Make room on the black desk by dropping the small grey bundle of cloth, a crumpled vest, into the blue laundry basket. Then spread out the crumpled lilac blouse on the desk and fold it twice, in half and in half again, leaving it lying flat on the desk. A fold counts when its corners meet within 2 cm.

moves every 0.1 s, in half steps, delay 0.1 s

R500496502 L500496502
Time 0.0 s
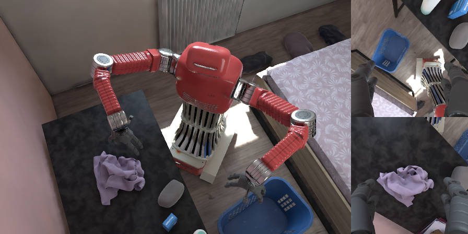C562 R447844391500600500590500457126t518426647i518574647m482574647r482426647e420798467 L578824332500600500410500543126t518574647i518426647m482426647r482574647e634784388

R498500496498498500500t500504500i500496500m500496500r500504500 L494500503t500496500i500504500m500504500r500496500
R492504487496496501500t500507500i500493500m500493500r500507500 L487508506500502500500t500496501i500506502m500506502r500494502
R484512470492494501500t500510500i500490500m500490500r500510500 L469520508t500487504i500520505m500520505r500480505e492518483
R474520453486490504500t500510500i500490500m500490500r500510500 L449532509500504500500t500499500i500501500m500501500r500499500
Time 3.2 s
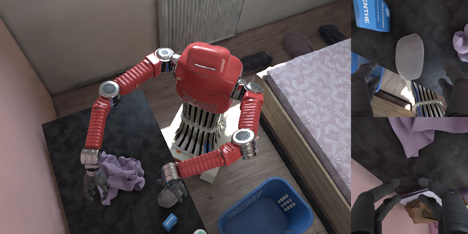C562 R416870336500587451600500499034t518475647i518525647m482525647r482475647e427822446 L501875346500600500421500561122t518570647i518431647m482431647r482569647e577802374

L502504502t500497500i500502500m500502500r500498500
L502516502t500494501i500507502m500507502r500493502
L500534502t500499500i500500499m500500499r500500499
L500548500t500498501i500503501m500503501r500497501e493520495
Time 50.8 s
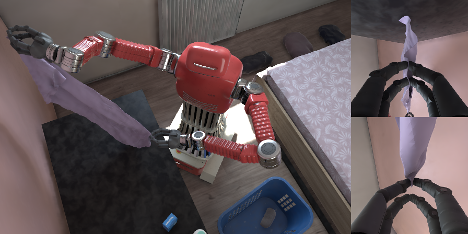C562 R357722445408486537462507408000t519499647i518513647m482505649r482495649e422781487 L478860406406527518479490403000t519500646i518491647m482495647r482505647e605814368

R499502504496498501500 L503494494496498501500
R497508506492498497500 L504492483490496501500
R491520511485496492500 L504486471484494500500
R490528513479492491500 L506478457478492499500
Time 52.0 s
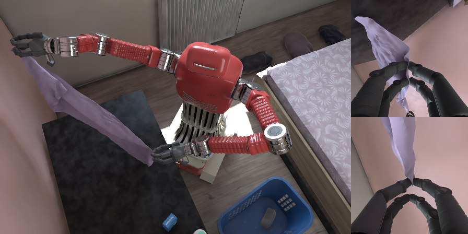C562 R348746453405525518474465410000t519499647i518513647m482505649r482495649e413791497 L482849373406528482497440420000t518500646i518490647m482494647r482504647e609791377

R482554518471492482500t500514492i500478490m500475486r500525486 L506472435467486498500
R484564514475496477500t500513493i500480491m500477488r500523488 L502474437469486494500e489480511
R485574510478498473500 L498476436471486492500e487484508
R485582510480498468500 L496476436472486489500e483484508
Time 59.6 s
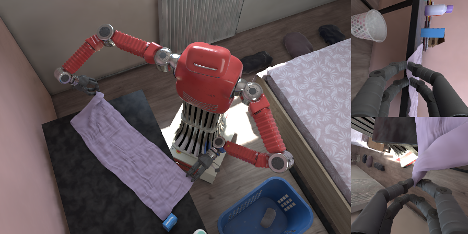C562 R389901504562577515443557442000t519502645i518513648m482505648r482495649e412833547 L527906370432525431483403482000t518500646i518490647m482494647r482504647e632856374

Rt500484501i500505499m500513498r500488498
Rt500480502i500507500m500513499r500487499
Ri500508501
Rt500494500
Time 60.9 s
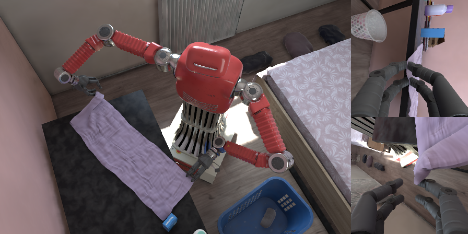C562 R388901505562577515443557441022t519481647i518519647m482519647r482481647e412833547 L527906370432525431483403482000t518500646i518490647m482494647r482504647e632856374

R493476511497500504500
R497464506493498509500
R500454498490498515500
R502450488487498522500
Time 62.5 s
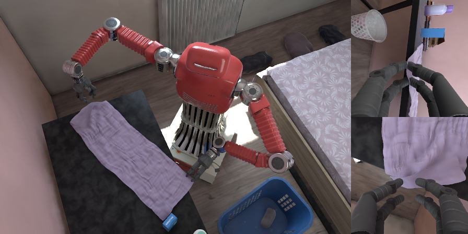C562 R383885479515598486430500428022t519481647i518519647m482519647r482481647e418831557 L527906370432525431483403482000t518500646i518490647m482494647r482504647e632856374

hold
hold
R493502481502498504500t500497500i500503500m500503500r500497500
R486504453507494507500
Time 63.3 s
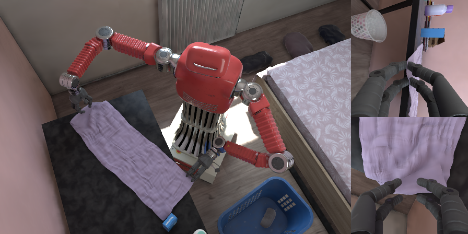C562 R377888459506600496436500423028t519478647i518522647m482522647r482478647e407833536 L527906370432525431483403482000t518500646i518490647m482494647r482504647e632856374

R493530428507492511500e479508428
R510540456503496506500e491504461 L502498500498498500500
R510542483e496504482
R504540498500500502500 L500498502500500500500
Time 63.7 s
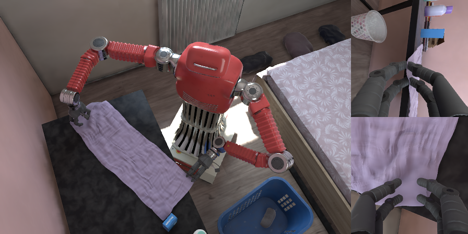C562 R376897448501600500439501421028t519478647i518522647m482522647r482478647e404835525 L527906370432524430483403483000t518500646i518490647m482494647r482504647e632856374

R487524510
R477510521
R469502526
R465500529
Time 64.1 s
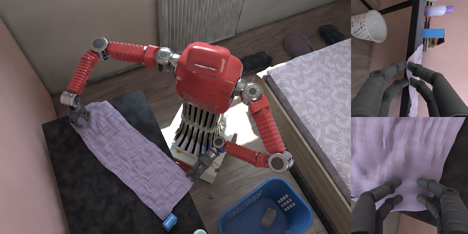C562 R372901451500600500439500421028t519478647i518522647m482522647r482478647e404835526 L527906370432524431483403483000t518500646i518490647m482494647r482504647e632856374

R465498529
R465496529
R465496529
R465498529
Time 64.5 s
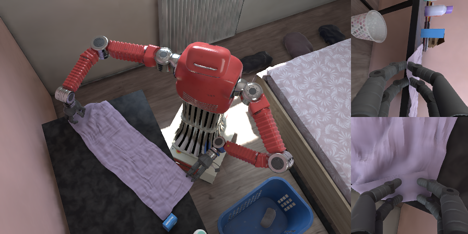C562 R364901457500600500439500421028t519478647i518522647m482522647r482478647e405835528 L527906370432524431483403483000t518500646i518490647m482494647r482504647e632856374

R465498527
R465496527
R465496529
R465498529
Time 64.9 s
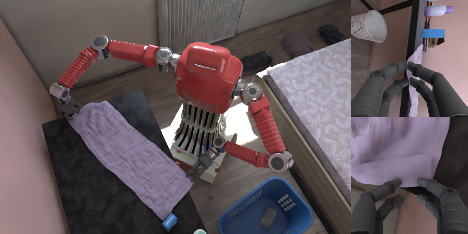C562 R356901463500600500439500421028t519478647i518522647m482522647r482478647e405835529 L527906370432524431483403483000t518500646i518490647m482494647r482504647e632856374

R467498526
R467498526
R465498529
R465496529
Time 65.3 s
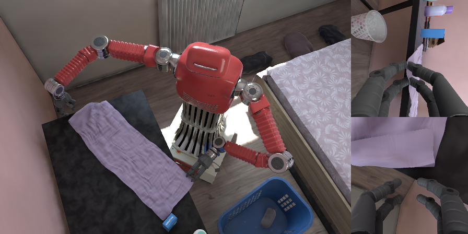C562 R349901469500600500439500421028t519478647i518522647m482522647r482478647e405835529 L527906370432524431483403483000t518500646i518490647m482494647r482504647e632856374

R465490527
R467482524
R471462522
R476444519
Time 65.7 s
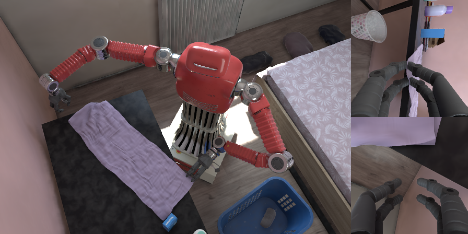C562 R342897475500600500439500421028t519478647i518522647m482522647r482478647e405835527 L527906370432524431483403483000t518500646i518490647m482494647r482504647e632856374

R484442516
R487456512
R493476505
hold
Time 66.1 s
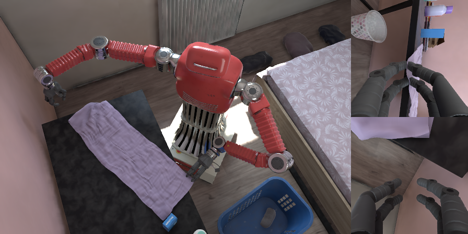C562 R339888477500600500439500421028t519478647i518522647m482522647r482478647e404834526 L527906370432524431483403483000t518500646i518490647m482494647r482504647e632856374

hold
hold
R519500488
R541502471
R561504454
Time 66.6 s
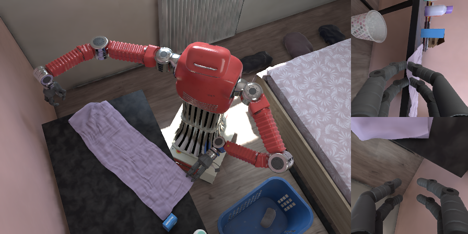C562 R341888475500600500439500421028t519478647i518522647m482522647r482478647e405834527 L527906370432524431483403483000t518500646i518490647m482494647r482504647e632856374

R577508440
R582510435
R584508433e497498494
R586508432e496496486
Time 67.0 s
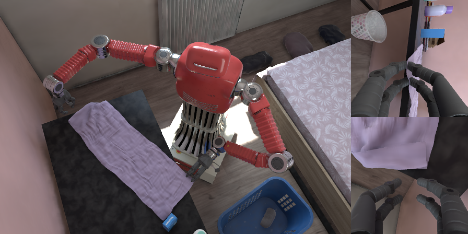C562 R358891461499600500439500421028t519478647i518522647m482522647r482478647e405834528 L527906370432524431483403483000t518500646i518490647m482494647r482504647e632856374

R581510437
R571522444
R559530454
R537534471
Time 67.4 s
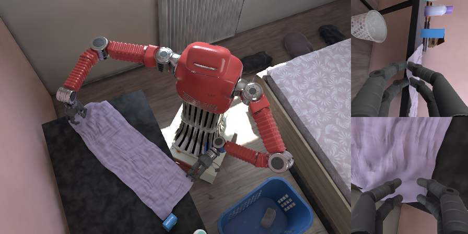C562 R374895448500600500439500421028t519478647i518522647m482522647r482478647e404835524 L527906370432524431483403483000t518500646i518490647m482494647r482504647e632856374

R516532486
R500524502
R484512516
R475504523
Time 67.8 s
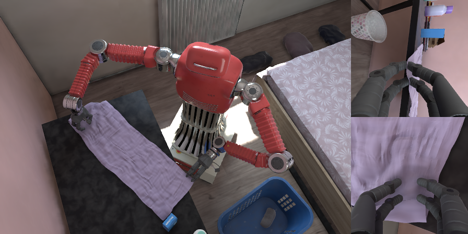C562 R377901446500600500439500421028t519478647i518522647m482522647r482478647e404836523 L527906370432524431483403483000t518500646i518490647m482494647r482504647e632856374

R469500528
R467498528
R467496528
R469496526
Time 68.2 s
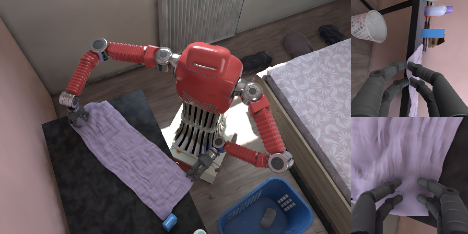C562 R371902451500600500439500421028t519478647i518522647m482522647r482478647e404836525 L527906370432524431483403483000t518500646i518490647m482494647r482504647e632856374

R469496528
R467496528
R467498528
R469498526
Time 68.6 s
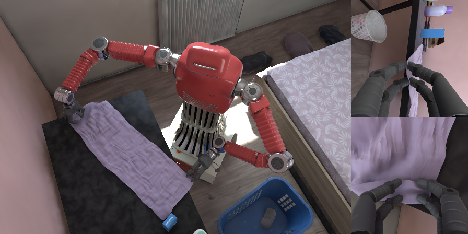C562 R363902457500600500439500421028t519478647i518522647m482522647r482478647e405836528 L527906370432524431483403483000t518500646i518490647m482494647r482504647e632856374

R469496526
R469496528
R469498528
R469498528
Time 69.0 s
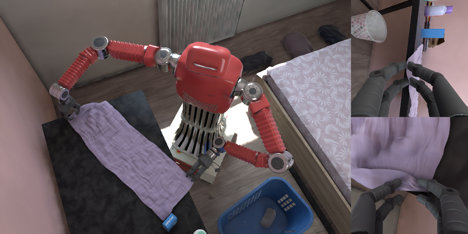C562 R357902462500600500439500421028t519478647i518522647m482522647r482478647e405836529 L527906370432524431483403483000t518500646i518490647m482494647r482504647e632856374

R467496528
R467496528
R469492526
R475476523
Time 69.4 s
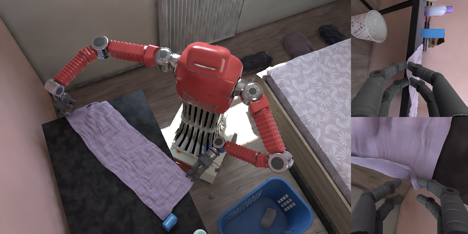C562 R349902469500600500439500421028t519478647i518522647m482522647r482478647e405836529 L527906370432524431483403483000t518500646i518490647m482494647r482504647e632856374

R478460519
R482456516
R489464511
R495478507
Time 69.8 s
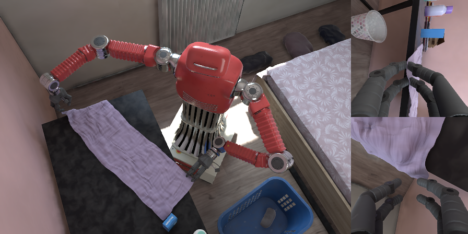C562 R345894473500600500439500421028t519478647i518522647m482522647r482478647e405835529 L527906370432524431483403483000t518500646i518490647m482494647r482504647e632856374

hold
hold
hold
hold
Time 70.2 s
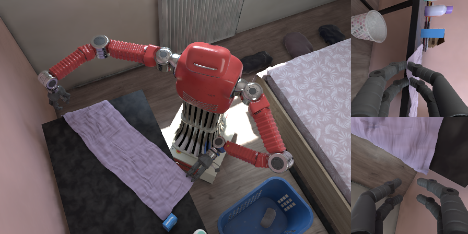C562 R344893473500600500439500421028t519478647i518522647m482522647r482478647e405834529 L527906370432524431483403483000t518500646i518490647m482494647r482504647e632856374

hold
hold
hold
hold
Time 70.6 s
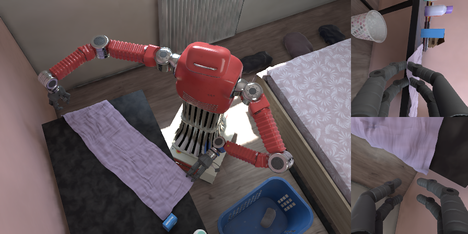C562 R344893473500600500439500421028t519478647i518522647m482522647r482478647e405834528 L527906370432524431483403483000t518500646i518490647m482494647r482504647e632856374

hold
hold
hold
hold
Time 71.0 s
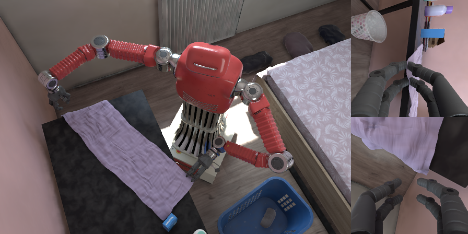C562 R344893473500600500439500421028t519478647i518522647m482522647r482478647e405834528 L527906370432524431483403483000t518500646i518490647m482494647r482504647e632856374

hold
hold
hold
hold
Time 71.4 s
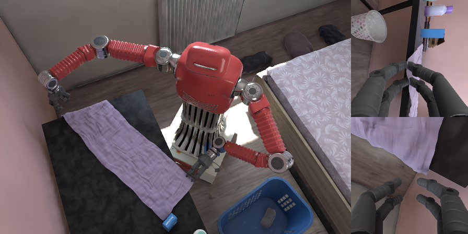C562 R344893473500600500439500421028t519478647i518522647m482522647r482478647e405834528 L527906370432524431483403483000t518500646i518490647m482494647r482504647e632856374

hold
hold
hold
hold
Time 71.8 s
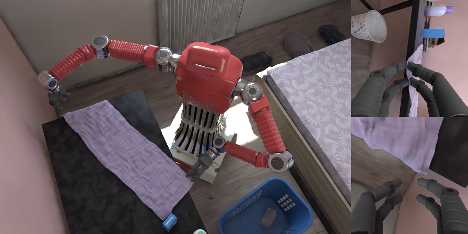C562 R344893473500600500439500421028t519478647i518522647m482522647r482478647e405834528 L527906370432524431483403483000t518500646i518490647m482494647r482504647e632856374

hold
hold
R509496493t500498500i500502500m500503500r500497500 L500496500t501476484i500537476m500535476r500464475
R520492481498500498500t500494500i500506500m500506500r500494500 L500494500t501488491i500525486m500522486r500477485
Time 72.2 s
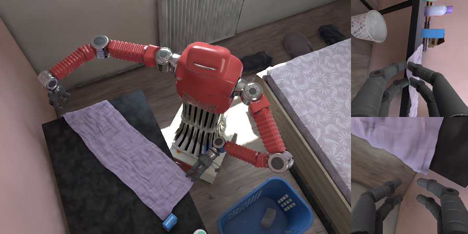C562 R344893473500600500439500421028t519478647i518522647m482522647r482478647e405834528 L527906370432524431483403483000t518500646i518490647m482494647r482504647e632856374

R536486467496502497500t500491500i500509500m500509500r500491500 Lt501507498i500504496m500501496r500500496
R552482453493502493500t500492500i500508500m500508500r500492500 L500492500t501515500i500492500m500488500r500513500
R565478441493502491500 L500490500t500517501i500489501m500487501r500515500
R572478430493502491500e497492490 L500490500t500514501i500488501m500487501r500514501
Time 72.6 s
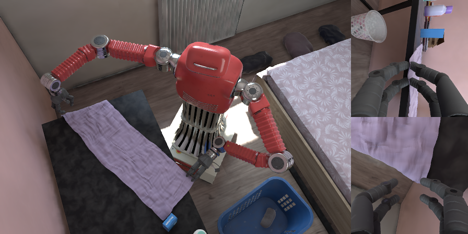C562 R353890464504600496438499422045t519469647i518530647m482531647r482470647e405834528 L527905369432524431483403483006t519511646i518489646m482489646r482510646e632855374

R575476428493502491500 L500490500t500505500i500495500m500494500r500506500
R577474427491504491500 L500490500i500499500m500499500r500501500
R578476429491504491500 L498490500t500498500
R577476427491502491500 L498492500
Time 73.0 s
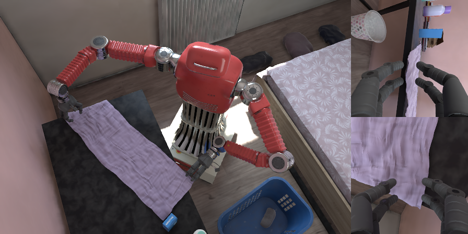C562 R370885448510599491436499423048t519468647i518532647m482532647r482468647e404833525 L527903369432524431483403483022t519519646i518481646m482481646r482519646e632854374

R577478427491502489500 L500494500r500499500
R577480427491502489500
R576484430491502491500e496498466
R577488427491502489500e495494460
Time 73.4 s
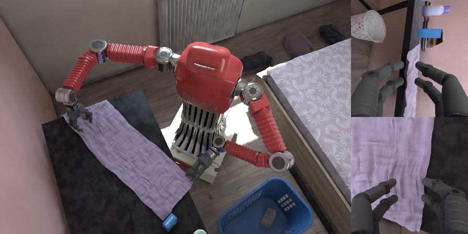C562 R385882434515598485435498424048t519468647i518532647m482532647r482468647e403834519 L526903369432524431483403483021t518518646i518482647m482482646r482518646e632854374

R577494427491504489500
R577498427491504489500
R579496427491502489500
R577498427491502489500
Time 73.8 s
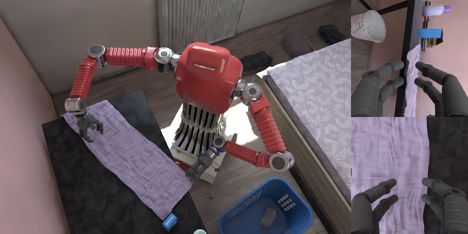C562 R402881417522595478433498426048t519468647i518532647m482532647r482468647e402833510 L526903369432524431483403483021t518518646i518482647m482482646r482518646e632854374

R579498425489504489500
R577498427489504489500
R579498427491502491500e507504443 L500496502
R579498427491502491500e508502440
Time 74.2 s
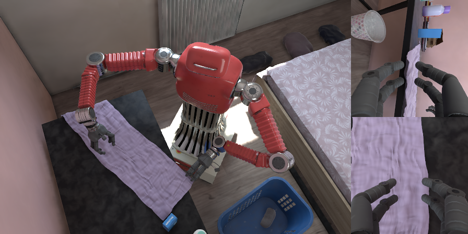C562 R421881398530591470431499428048t519468647i518532647m482532647r482468647e403836496 L526903369432524431483403483021t518518646i518482647m482482646r482518646e632854374

R579496425489504489500e510504440
R575498428489504489500
R577496427489504489500
R578498429491502491500
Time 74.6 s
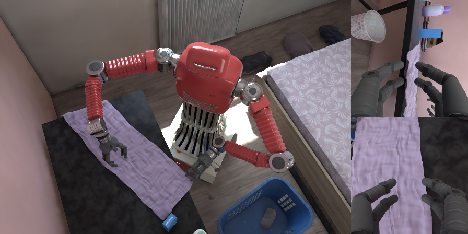C562 R439881381535586463429499429048t519468647i518532647m482532647r482468647e406837482 L526903369432524431483403483021t518518646i518482647m482482646r482518646e632854374

R576500432491502491500
R574504432491504491500
R566508437491504493500e525510444
R565510441493502493500e527508446
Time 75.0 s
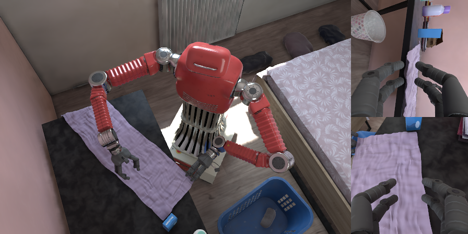C562 R455882365540581457428499431048t519468647i518532647m482532647r482468647e411840468 L526903369432524431483403483021t518518646i518482646m482482646r482518646e632854374

R563510441493502493500e531512446
R563512443493502495500e533512447
R563514443493502495500
R563514443493502495500
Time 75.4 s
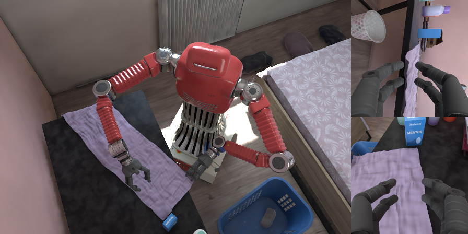C562 R469885352543577453427499432048t519468647i518532647m482532647r482468647e419843456 L526902369432524431483403483021t518518646i518482646m482482646r482518646e632854374

R561512444493502495500
R561512444493502495500
R554512451495502495500
R549508455495502495500
